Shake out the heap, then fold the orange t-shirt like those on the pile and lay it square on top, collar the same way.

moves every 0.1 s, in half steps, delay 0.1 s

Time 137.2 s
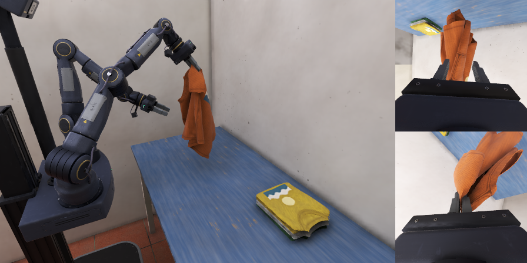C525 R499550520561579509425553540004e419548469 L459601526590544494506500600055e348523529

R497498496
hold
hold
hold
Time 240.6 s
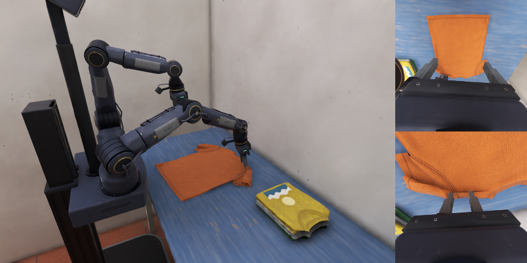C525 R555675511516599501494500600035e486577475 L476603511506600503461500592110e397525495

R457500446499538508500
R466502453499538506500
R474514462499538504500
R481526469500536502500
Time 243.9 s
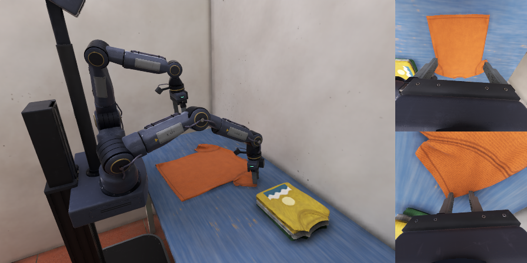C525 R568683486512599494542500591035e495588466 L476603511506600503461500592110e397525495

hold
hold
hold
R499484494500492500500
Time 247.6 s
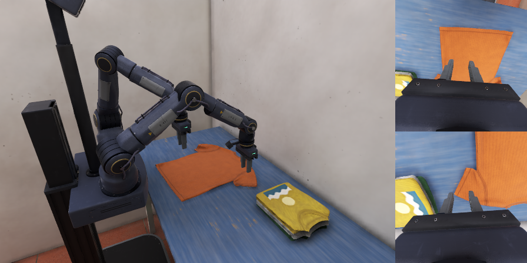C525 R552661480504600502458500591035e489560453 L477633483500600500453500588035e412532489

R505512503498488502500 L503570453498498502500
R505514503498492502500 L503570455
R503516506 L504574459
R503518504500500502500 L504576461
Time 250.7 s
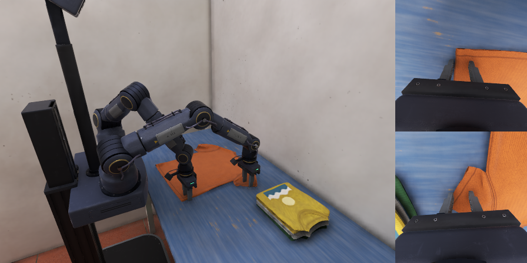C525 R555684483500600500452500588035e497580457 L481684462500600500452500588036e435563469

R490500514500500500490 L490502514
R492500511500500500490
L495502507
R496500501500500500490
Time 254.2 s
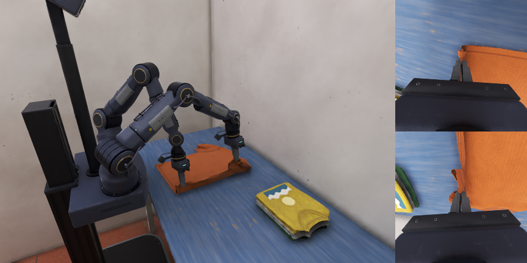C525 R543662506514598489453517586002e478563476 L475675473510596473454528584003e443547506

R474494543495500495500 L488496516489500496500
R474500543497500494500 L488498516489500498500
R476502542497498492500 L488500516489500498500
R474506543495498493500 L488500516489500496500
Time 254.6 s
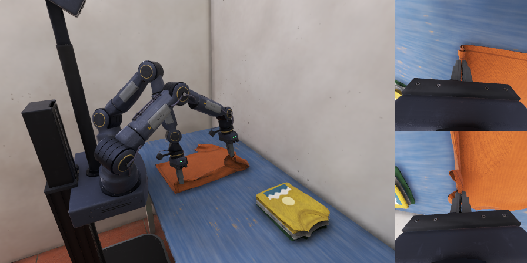C525 R538661515518597486453521586002e472565482 L473675477512593466455536582003e445548521

R476508540495500495500 L490502514489502496500
R476512540497500494500 L490502514489502496500
R477516536497500494500 L490504514489500496500
R477520536495498495500 L490506514489500496500
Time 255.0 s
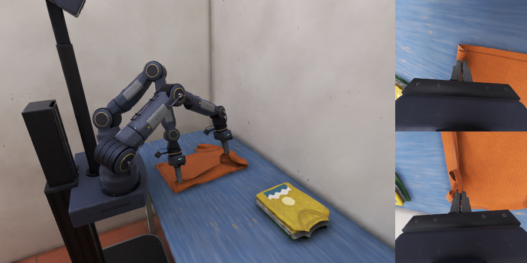C525 R533664524523596483454526585002e468569489 L471675480515590459457543579003e447553536

R479526534495498495500 L492508511489502496500
R481530531495498493500 L492510511487502496500
R484532527495500493500 L491510509487500496500
R484536525495500493500 L493512509487500494500
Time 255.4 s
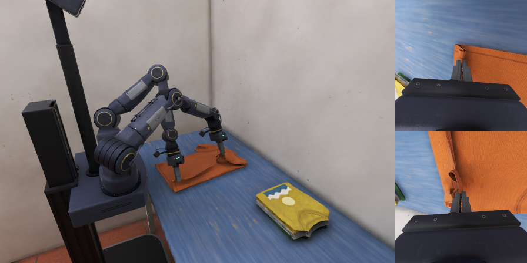C525 R529670531527594480454531583002e465577495 L470677483517586451459551575003e448562552

R487540518497498492500 L495512505487502494500
R490542512497498492500 L497512505487502494500
R495536507495498495500 L498510500489500496500
R496526503 L498508498491500497500
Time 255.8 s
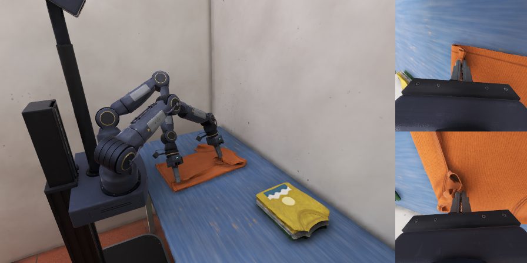C525 R527678536532592477455536582002e462586499 L469680484520580443462559571003e446573565

R498514498500500498500 L500504498
hold
hold
hold
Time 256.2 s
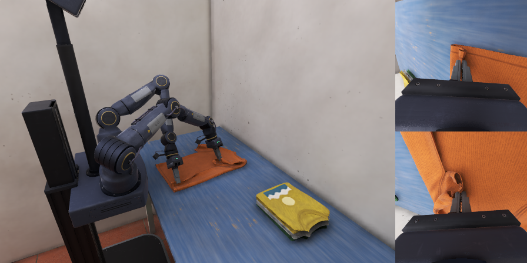C525 R526681536533591476455537581002e462587500 L469681484520578441462562569003e446575567

hold
hold
R499498496
hold
hold
R500498498
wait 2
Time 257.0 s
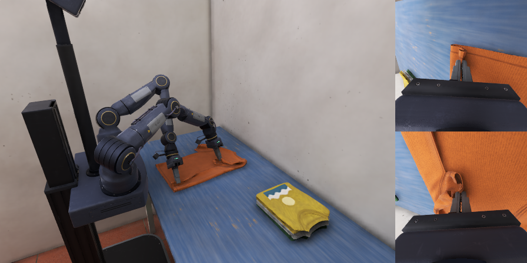C525 R527681536533591476455537581002e462587500 L469681484520578441462562569003e446575567

R496500501 L496498503
R495500505 L493498507
hold
hold
hold
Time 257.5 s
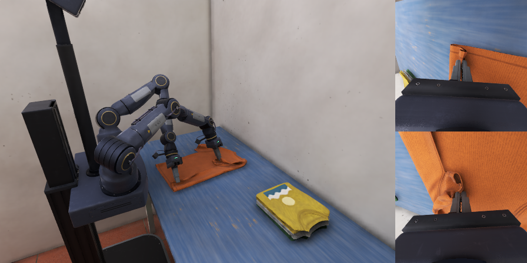C525 R526681537533591476455537581002e462588500 L468681486520578441462562569003e445575568

hold
hold
R500498498500500500517 L498500498500500500514
hold
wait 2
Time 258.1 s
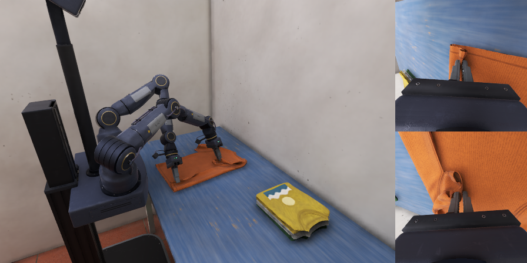C525 R526681537533591476455537581019e462588500 L468681486520578441462561569017e445575568

hold
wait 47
R493498507 L497498505
R489498518 L492498513
R484498529 L485496523
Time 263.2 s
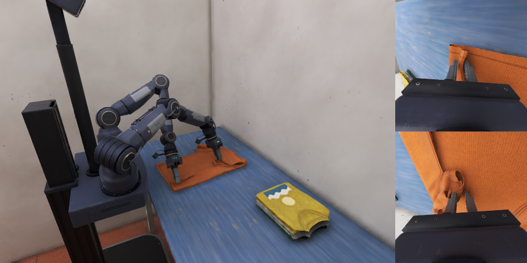C525 R526681538533591476455537581019e462589500 L468681486520578441462562569017e444575570

R482496537 L480494529
R478494542507500503500 L479488536506500501500
R478492542513500506500 L478484538511498502500
R483486533515500508500 L481478531513498504500
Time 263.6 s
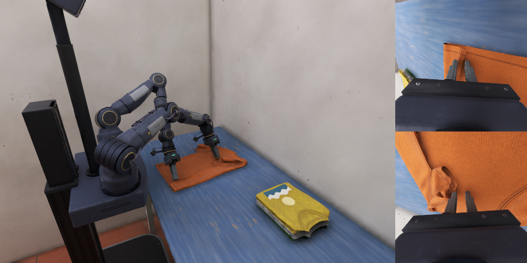C525 R522681547531593479455534582019e461593501 L464679494520580444462559571017e438569572

R487482522514500510500 L482476527515500506500
R491476509512500510500 L485474519517500507500
R492474499509500509500 L486474516519498507500
R491470495509500507500 L488472512519498507500
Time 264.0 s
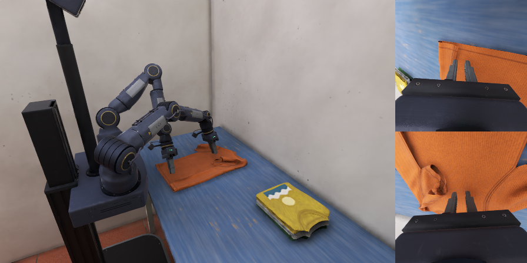C525 R519677551525596487453523585019e462588500 L460674500517587453459549576017e436553561

R489468496509500507500 L488472512519500507500
R489464492508500509500 L490470512519500507500
R488460488508502509500 L489468510519498507500
R490456485508502509500 L489468508519498505500
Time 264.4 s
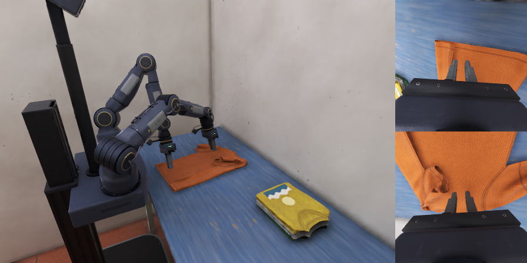C525 R517670550519598493452515586019e463578496 L458668503513593466456536582017e431539542

R487454484507500507500 L489468508519500505500
R487450480507500507500 L489466508519500507500
R486446478508500509500 L491462506519500507500
R487444472508500509500 L492462503519500507500
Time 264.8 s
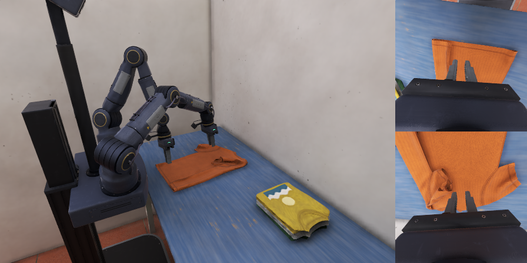C525 R515660547514599499452508587019e464566490 L456661505509597479454523586017e422530524

R489444469507500507500 L492462503519498507500
R492450473505500507500 L492468503515498506500
R493462479503502506500 L494476501511500502500
R496480486 L498486500506500501500e485496472
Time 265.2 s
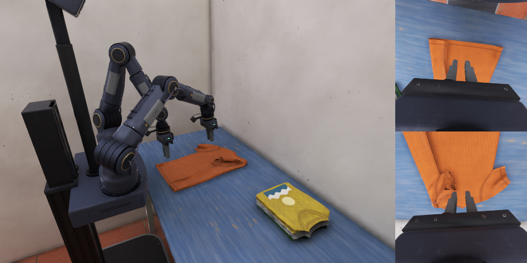C525 R513649541508600503452501588019e464556483 L454653506505599490452511587017e414526512

Le495500483
hold
R500498498
hold
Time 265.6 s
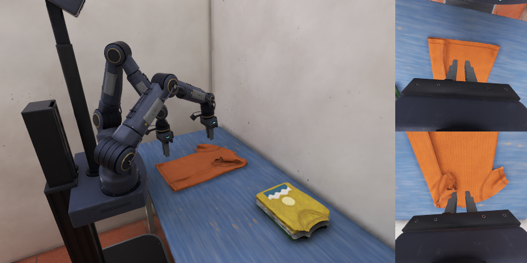C525 R513647540508600503452501588019e464556482 L455652506505600492452509587017e413526510

hold
L498500498
L498502498
hold
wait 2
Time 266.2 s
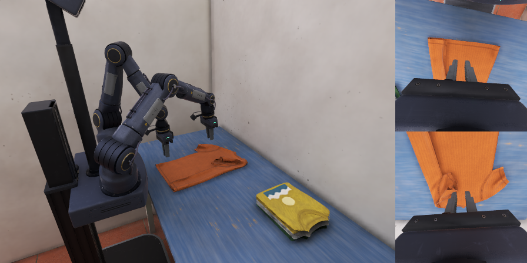C525 R513647540508600503452501588019e464556482 L454653506505600492452509587017e413526510

R506506487502494500509
R518514473500486500500
R528524459500480502500
R533534450498474502500
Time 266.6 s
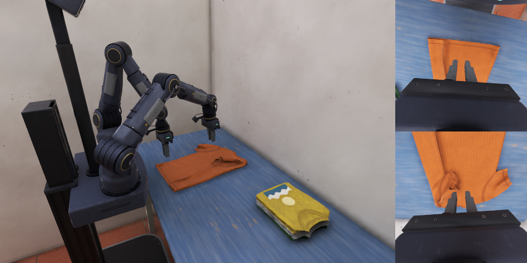C525 R516651535507600504445500583021e467556479 L454653506505600492452509587017e413526510

R535540450498472502500e533514481
R532542456498472502500
R528546461498472500500
R525548468498472500500
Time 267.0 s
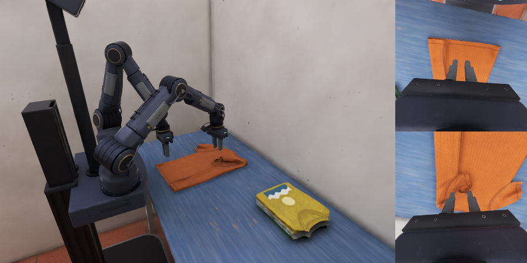C525 R524660525504600504428500570028e475560476 L454653506505600492452509587017e413526510

R521550476500472500500
R519554479500474500500
R516558485500476500500
R514560488500476500500
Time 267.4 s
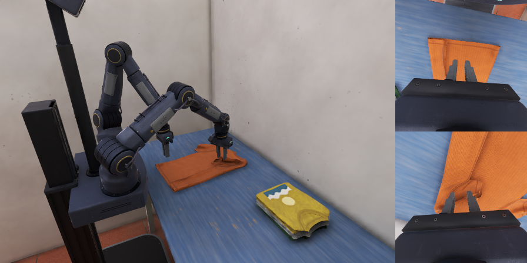C525 R528672521503600504416500554028e481567474 L454653505505600492452509587017e413526510

R509550492500480500500
R505538495500486500500
R502520500500492500500
R500506500
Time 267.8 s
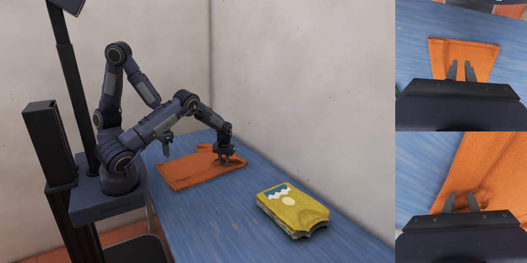C525 R530681520502600504410500544028e485573474 L454653505505600492452509587017e413526510

hold
hold
R501498508
R507498517502500498500
R510498527504500497500
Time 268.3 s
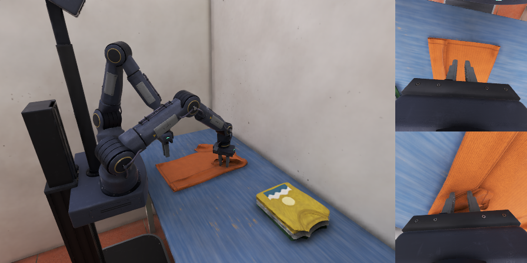C525 R530681521502600504410500544028e485575475 L454653505505600492452509587017e413526510

R513498532504500497500
R514500536504500499500
R514500536504500497500
R514500536504500497500
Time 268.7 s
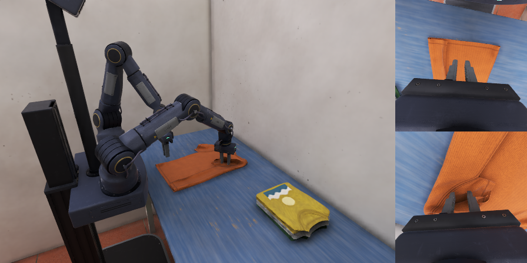C525 R534681529503600507410500544028e485581478 L454653505505600492452509587017e413526510

R514498536506502497500
R516500536506504497500
R516500536508506497500
R514500536508506497500
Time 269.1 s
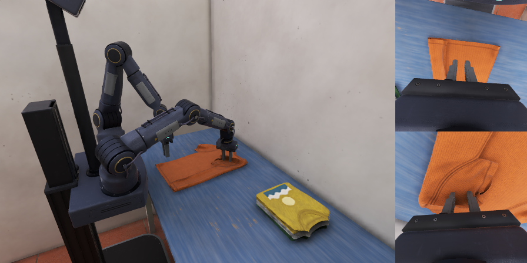C525 R537681537506599510411500546028e485588481 L454653505505600492452509587017e413526510

R514498538507506495500
R512498539507506495500
R514500536507506495500
R511500531506506497500
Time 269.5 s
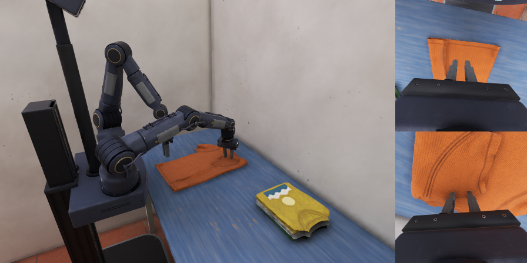C525 R540681545509598515413500550028e484596484 L454653506505600492452509587017e413526510

R507500521504504497500
R504498510
hold
R498498498502500500500
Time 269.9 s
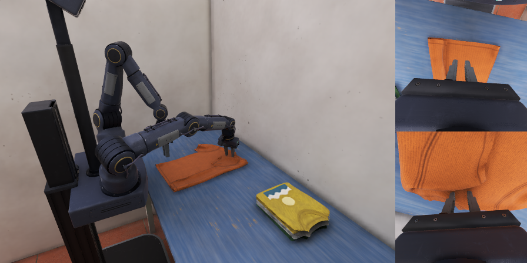C525 R542682549511598517415500552028e483601485 L454653506505600492452509587017e413526510

R498498498
hold
hold
R494482501500506500500
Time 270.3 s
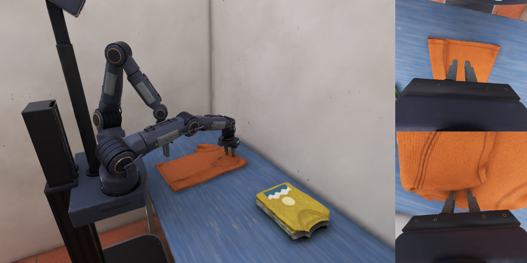C525 R542682549511598518415500552028e483601485 L454653506505600492452509587017e413526510

R492462501500514500500
R488442498498522500500
R483434493498526502500
R476432488496526503500
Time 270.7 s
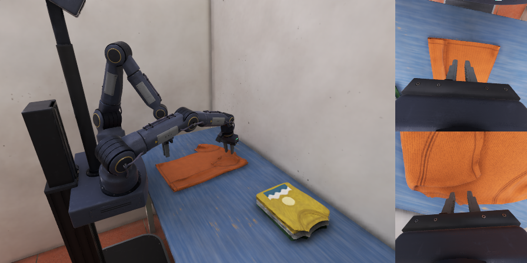C525 R541673549513598516422500562028e481589485 L454653506505600492452509587017e413526510

R471436480497524505500
R464440475495520505500
R458440468495520505500
R453442459495520507500
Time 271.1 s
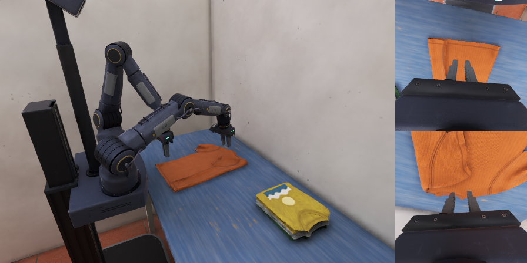C525 R534660545512599511433500574028e477573483 L454653506504600492452509587017e413526510

R450448453495520507500
R445452448495522505500
R443456444497520505500
R449466447497516505500
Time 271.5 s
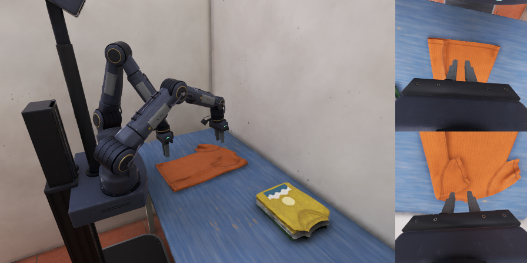C525 R523649535510599506446500584028e470555477 L454653506504600492452509587017e413526510

R461478458497512505500
R478490477
hold
hold
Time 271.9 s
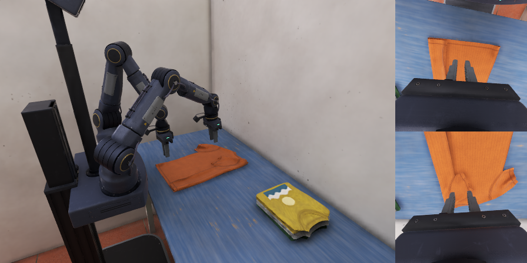C525 R516645528508600504452500588028e466549473 L454653505505600492452509587017e413526510

hold
R494498489500500500507 L491496520502500500518
R488498478 L483494543502500502500
R479498467498500502500 L479490572502500502500
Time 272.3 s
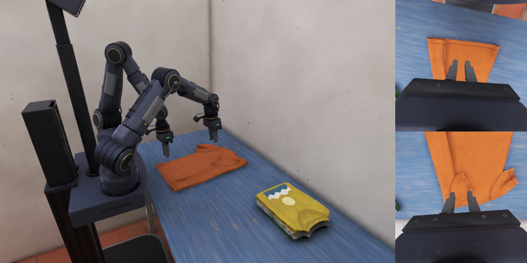C525 R516645526508600504452500588028e466548472 L453652508504600493452508587017e412526513

R472498462 L480490590505500503500
R466498463 L483492598507500503500
R462498466 L489494595507500503500
R457498470498500502500 L496494590507500503500
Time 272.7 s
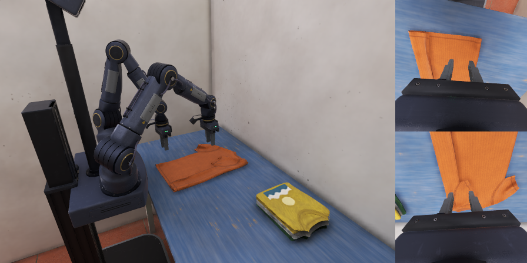C525 R510645519507600503452500588035e463542467 L450651527502600496452505588035e410524523

R455500473 L503496585
R452500475498500502500 L510498575504500501500
R446498476499500504500 L517498570504500501500
R438500480499500504500 L528500564504500501500
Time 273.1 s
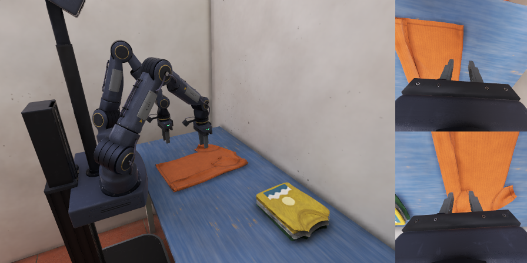C525 R500645513505600502452500588035e458537463 L451650545501600499452502588035e413526530

R429504485497500505500 L541504564
R420510495497500505500 L553508564
R411514500497500507500 L562510569
R406518505497500507500e463494520 L570512568
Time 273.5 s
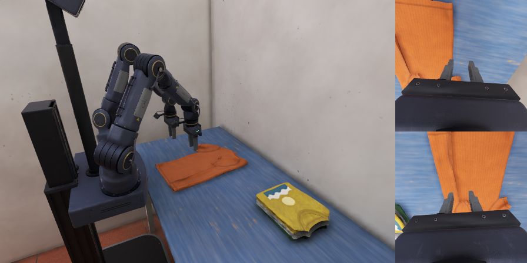C525 R485647511502600501452500588035e452534463 L461652560500600500452500588035e422531536

R405520511497500505500 L573514563
R412522518497500505500 L572516559
R418524521497500507500 L569518554
R427528524 L566520546e551552518
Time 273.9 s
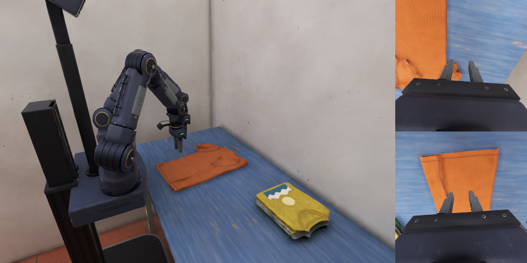C525 R465651515498600498452500588035e444534469 L477655574500600500452500588035e434541543

R434530531499500504500 L561524541
R443536535 L554530534
R447546539 L551538530
R453554546500500502500 L548546525
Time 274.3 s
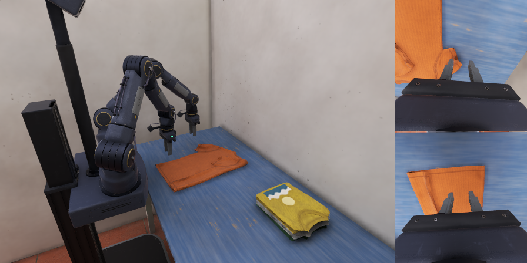C525 R452659522495600497452501588035e439540479 L490661582500600500452500588035e444553547

R455560548 L544550523
R464552542500500502500 L535546517
R477538532 L524532510
R488520516 L512516502
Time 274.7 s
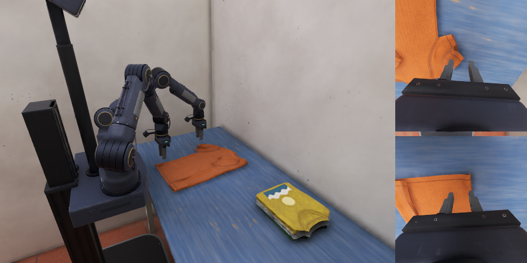C525 R443671532494600496452501588035e436549490 L499672587500600500452500588035e450565550

hold
hold
hold
hold
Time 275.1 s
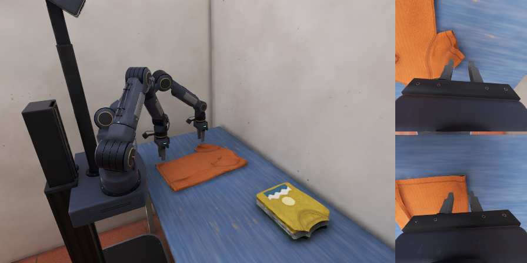C525 R443673533494600497452500588035e436550490 L500673588500600500452500588035e450565550

hold
L500496498
hold
L500496498
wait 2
R498504498 L500504498
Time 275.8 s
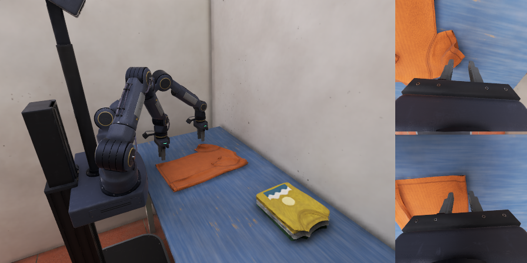C525 R443673533494600497452500588035e436550490 L500673588500600500452500588035e450565550

R498512498 L500510498
R500520498 L500518498
R500524498502500498500 L499524496
R498526500 L499526496
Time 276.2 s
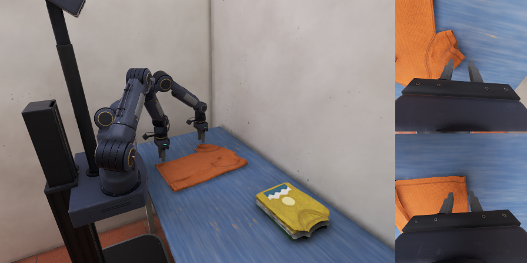C525 R443676533494600497452500588035e436552493 L500676588500600500452500588035e452568551

R498526498502500498500 L499526496
R498526500502500498500 L499526496
R500526498 L499524496
R498522498502500498500 L499520496
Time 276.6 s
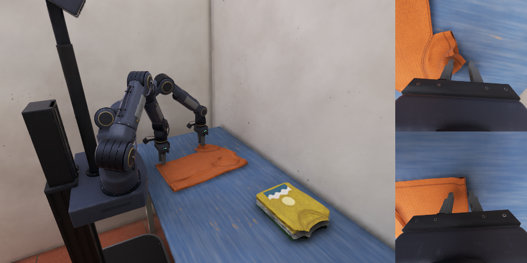C525 R442682533496600498452500588035e436556496 L500682587500600500452500588035e453572552

R498514498 L500514498
hold
R500502498
L500504498
